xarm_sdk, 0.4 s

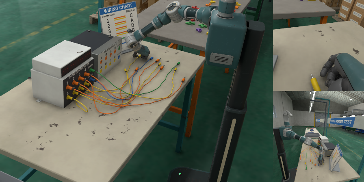R 525 -469 854, 23 -39 -89, -85 -52 0, 22, tips 17 22 107, 17 72 107, 6 44 74, -10 40 66, -21 39 60. Base. Camera 107 1688 1948, 16 -83 -53, -97 -24 7
arm.set_servo_cartesian([525.2, -468.7, 853.5, 179.7, -27.0, -58.3])
arm.set_gripper_position(191)
arm.move_thumb(17.0, 21.5, 106.6)
arm.move_index(16.6, 72.4, 107.1)
arm.move_middle(6.3, 43.8, 74.2)
arm.move_ring(-9.8, 39.9, 66.3)
arm.move_little(-20.8, 38.8, 59.5)
base.move(0.0, 0.0, 0.0)

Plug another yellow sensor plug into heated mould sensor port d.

arm.set_servo_cartesian([527.2, -473.1, 841.1, 179.8, -27.0, -58.2])
arm.set_gripper_position(192)
arm.move_thumb(16.1, 21.3, 106.6)
arm.move_index(16.4, 72.4, 107.0)
arm.move_middle(6.3, 43.8, 74.1)
arm.move_ring(-10.8, 40.1, 65.9)
arm.move_little(-20.4, 38.8, 59.5)
base.move(0.0, -0.1, 0.0)
